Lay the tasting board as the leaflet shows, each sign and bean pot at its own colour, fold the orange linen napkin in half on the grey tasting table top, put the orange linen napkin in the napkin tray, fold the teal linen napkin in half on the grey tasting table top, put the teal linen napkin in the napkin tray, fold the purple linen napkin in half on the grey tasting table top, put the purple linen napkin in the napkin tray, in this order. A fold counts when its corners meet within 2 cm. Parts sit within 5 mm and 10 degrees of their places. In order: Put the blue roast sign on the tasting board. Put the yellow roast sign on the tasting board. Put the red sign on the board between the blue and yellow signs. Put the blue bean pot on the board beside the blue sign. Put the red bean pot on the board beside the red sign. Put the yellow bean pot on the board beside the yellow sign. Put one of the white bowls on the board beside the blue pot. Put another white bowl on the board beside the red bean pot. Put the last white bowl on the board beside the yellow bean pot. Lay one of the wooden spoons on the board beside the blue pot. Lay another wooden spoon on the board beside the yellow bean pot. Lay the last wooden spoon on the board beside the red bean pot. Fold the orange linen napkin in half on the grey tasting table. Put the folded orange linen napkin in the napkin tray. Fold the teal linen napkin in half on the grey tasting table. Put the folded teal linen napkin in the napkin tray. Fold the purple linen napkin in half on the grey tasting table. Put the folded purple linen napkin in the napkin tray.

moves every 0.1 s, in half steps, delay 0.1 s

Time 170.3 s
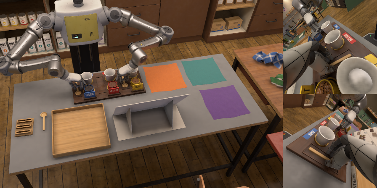C547 R406839579502600500597498525021t515532634i526569635m507569636r489544571e297802589 L481840598500600501596499528020t516467634i525431636m507431635r489456571e554798674

R500448503 L500488503
R500446503 L498488501
R498448501 L498484501
R498450501 L498482501
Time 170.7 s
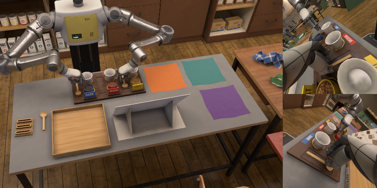C547 R406829580502600500597498525021t515532634i526569635m507569635r489544571e297796587 L481838598500600501596499528020t516467634i525431636m507431635r489456571e555797674

R495454496501506502500 L498480501
R491460492501512502500 L498480501
R486474485500522500500 L498480501
R483488480500530500500 L500480503
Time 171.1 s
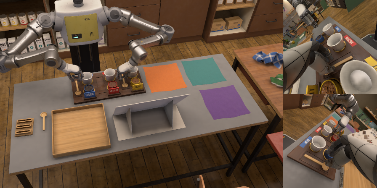C547 R405819578501600500598499521021t515532634i526569635m507569635r489544571e297790585 L481834598500600501596499527020t516467634i525431636m507431635r489456571e555795673

R481496477500534500500 L500480503
R479496475500536500500 L498480501
R480496473500538500500 L498480501
R481496474500536500500 L498480501
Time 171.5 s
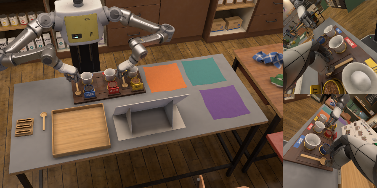C547 R401817573501600500600499497021t515532634i526569635m507569635r489544571e292789588 L481831598500600501596499528020t516467634i525431636m507431635r489456571e555793672

R488498487500522500500
R493498498
R498498501 L500498503
hold
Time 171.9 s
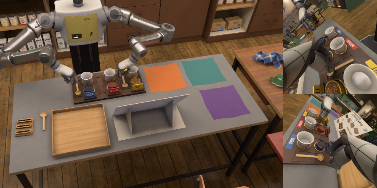C547 R399817570501600501598499480021t515532634i526569635m507569635r489544571e290788590 L481828598501600501596499528020t516467634i525431636m507431635r489456571e556792672

R498498501498502501500t500498500i500502500m500502500
R490498490498516501500 L498492501
R483496480500530500500t500499500i500502500 L498484501
R479496475500536500500 L498478501
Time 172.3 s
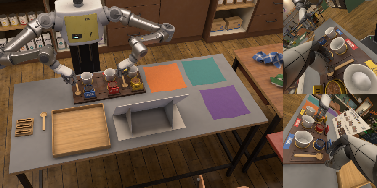C547 R398817568501600500596499472024t515530634i526570635m507571635r489544571e289788590 L481827598500600501596499527020t516467634i525431636m507431635r489456571e556791672

R478496474500538500500 L500478503
R480496473500538500500 L500480503
R480496473498538501500 L501482502
R478496474498536501500 L500480500
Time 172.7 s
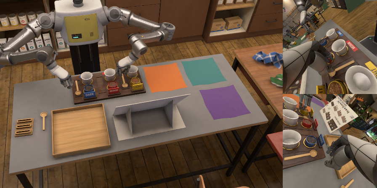C547 R394816562501600500585499447024t515530634i526571635m507571635r489544571e287789592 L481823598501600501596499528020t516467634i525431636m507431635r489456571e556789671

R479496475498536501500 L498480501
R479494475500538500500 L501480502
R480496473500538500500 L508480501500498500500
R480496473498538501500 L516484501500494500500
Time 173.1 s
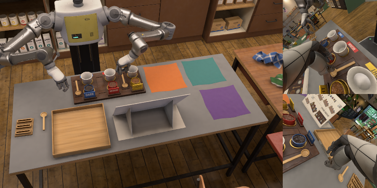C547 R389816556501600500567500426024t515530634i526571635m507571635r489544571e287789592 L482819598501600501596499528020t516467634i525431636m507431635r489456571e556787671

R479496475500538503500 L520488500500492500500
R479494475500538503500 L524492499500492500500
R481496474500536500500 L527494500500490500500
R482498476500536500500 L530492497500488500500
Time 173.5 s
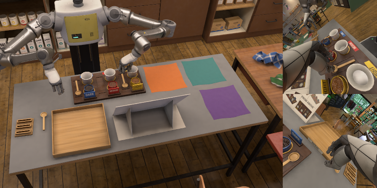C547 R385815550500600500544500410024t515530634i526571635m507571635r489544571e289790591 L487817597500600501594499533020t516467634i525431636m507431635r489456571e557785674

R481500477498538501500 L532492499500488500500
R481500477498538501500 L534492499500488500500
R482502479500536500500 L534492499500488500500
R482502479501536502500 L536490498499486498500
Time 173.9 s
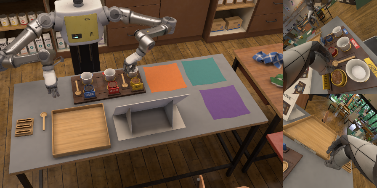C547 R381815544501600500518500402024t515530634i526571635m507571635r489544571e292791589 L494816597500600501591500541020t516467634i525431636m507431635r489456571e559782679

R482502479500538503500 L536492498499486498500
R483504480500538503500e522500483 L536492498500488500500
R483506480498538501500e516488485 L536492498500488500500
R482506479500538500500e515476484 L538490497500486500500
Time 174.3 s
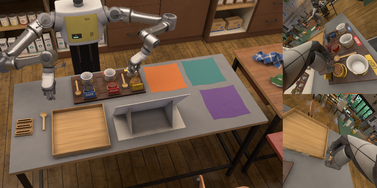C547 R378816540501600501494501400024t515530634i526571635m507571635r489544571e296792586 L501814596500600501587500549020t516467634i525431636m507431635r489456571e560778684

R482506479500536500500e511470484 L536492498500486500500
R483504480500536500500e512468483 L536492498499486498500
R483504480498538501500e517470482 L536490498499486498500
R480506480501538502500e520474483 L536490498500488500500
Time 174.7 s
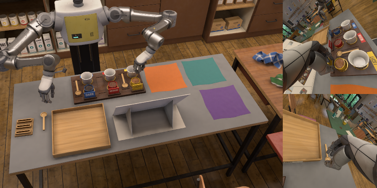C547 R374818535501600501463501407024t515530634i526571635m507571635r489544571e298786583 L510813595500600500581500559020t516467634i525431636m507431635r489456571e560775689

R480504480500536500500e518470484 L534492499500488500500
R481506481500536500500e516472485 L534492499499486498500
R481504481500538500500e522472483 L534492499499486498500
R483504480500538500500e521472485 L533490498500488500500
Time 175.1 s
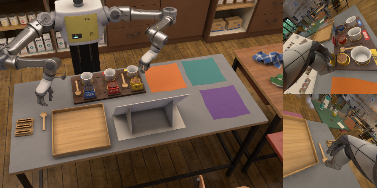C547 R370819530501600501439501421024t515530634i526571635m507571635r489544571e301780580 L518811595500600500575500566020t516467634i525431636m507431635r489456571e560771693

R482504479498536501500e519470486 L533492498500488500500
R482506479498536501500e524476485 L529494499500490500500
R480504480500538500500e522474486 L527492500499490498500
R481504481500538500500e525472484 L524492499499490498500
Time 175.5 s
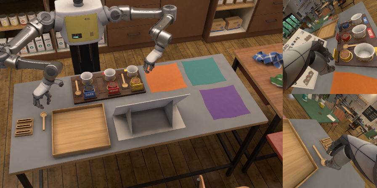C547 R367821525501600500420501440024t515530634i526571635m507571635r489544571e305774577 L525810594500600500569500572020t516467634i525431636m507431635r489456571e560768696

R481506481500536500500e525476487 L523494501500490500500e500498503
R483504480500536500500e526480488 L522492499500492500500e500492503
R483508480500536500500e525476487 L519492499499494498500
R482518483500532500500e524482489 L516496501500494500500
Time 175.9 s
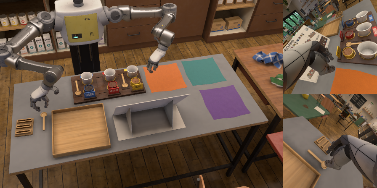C547 R364822521501600500408501461024t515530634i526571635m507571635r489544571e310768575 L529809593500600500565500576020t516467634i525431636m507431635r489456571e560766697

R486522485500526500500e524486489 L514494502500494500500
R492536493500514500500e518492491 L511496502500494500500e500500500
R496544501e514492495 L510494500499496498500e500502497
R497548502e514496495 L508496501499496498500
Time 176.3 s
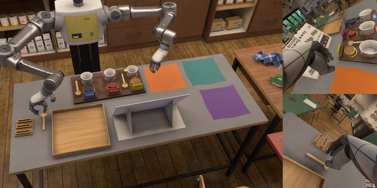C547 R362829518501600501402501479024t515530634i526571635m507571635r489544571e314765573 L533809593500600500561500579020t516467634i525431636m507431635r489456571e560765698

R498544501e509510496 L506496501
R497534502e505516496 L504496502500498500500
R497524502e503512498 L501496502
hold
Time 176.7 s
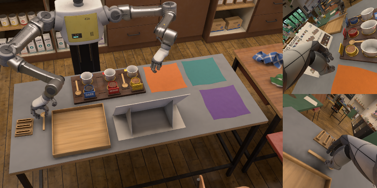C547 R361838518501600500402501479024t515530634i526571635m507571635r489544571e315766573 L535808593500600500560500580020t516467634i525431636m507431635r489456571e560764699

R498502501
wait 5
L497498502
hold
hold
hold
R498504501
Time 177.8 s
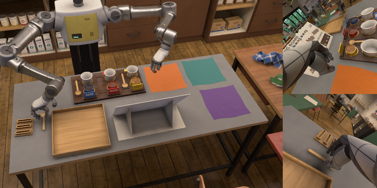C547 R361839518501600500402501479024t515530634i526571635m507571635r489544571e315767573 L535808593500600500560500580020t516467634i525431636m507431635r489456571e560764699

R498510501500502500500
R498516501
R498518501
R497518502
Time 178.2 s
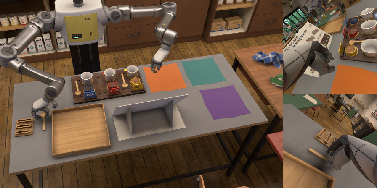C547 R361841518501600500402501480024t515530634i526571635m507571635r489544571e316768572 L535808593500600500560500580020t516467634i525431636m507431635r489456571e560764699

R497516502
R498514501
R498512501
R498508501
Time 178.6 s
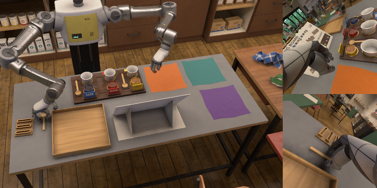C547 R361845518501600500402501480024t515530634i526571635m507571635r489544571e316770572 L535808593500600500560500580020t516467634i525431636m507431635r489456571e560764699

hold
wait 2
Rt501504500i500497500m500497500
Rt501505500i500495500m500496500
Rt501505500i500495500m500496500
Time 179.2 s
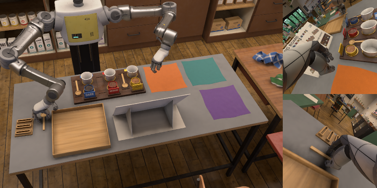C547 R361846518501600500402501480023t515531634i526571635m507570635r489544571e316771572 L535808593500600500560500580020t516467634i525431636m507431635r489456571e560764699

Rt501504500i500495500m500496500
Rt501504500i500495500m500496500
Rt501504500i500494500m500496500
Rt501504500i500494500m500496500
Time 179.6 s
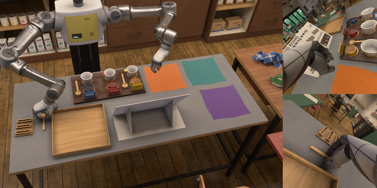C547 R361846518501600500402501480011t516537634i526564636m507565635r489544571e316771572 L535808593500600500560500580020t516467634i525431636m507431635r489456571e560764699

Rt500503499i499498499m500499499
Rt501510497i498495498m500497498r500500498
Rt502516494i498493497m500494497r500500497
Rt502517494i498491497m500493497r500500497
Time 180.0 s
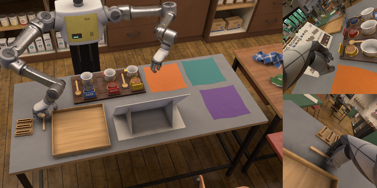C547 R361846518501600500402501480009t516538634i526563636m507563635r489544571e316771572 L535808593500600500560500580020t516467634i525431636m507431635r489456571e560764699

Rt501516494i498490496m499492496r500500497
Rt501516495m499492497r500500497
Rt501516495r500500497
Rt501516494r500501497
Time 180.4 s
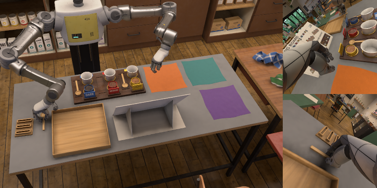C547 R361846518501600500402501480007t517539634i525562636m506563635r489544566e316771572 L535808593500600500560500580020t516467634i525431636m507431635r489456571e560764699

R498496501t501517494i499491497r500501497
R498490501t501517494r500501497
R498484501t501516494
R497482502t501516494r500501498
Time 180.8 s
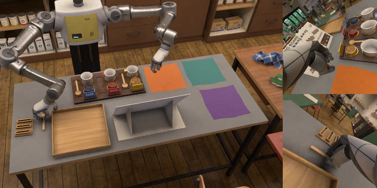C547 R361845518501600500402501480007t517539634i526562636m506563635r489545562e316770572 L535808593500600500560500580020t516467634i525431636m507431635r489456571e560764699

R497482502t501516494
R498482501t501516495r500501499
R498482501t501516495
R498482501t501516495
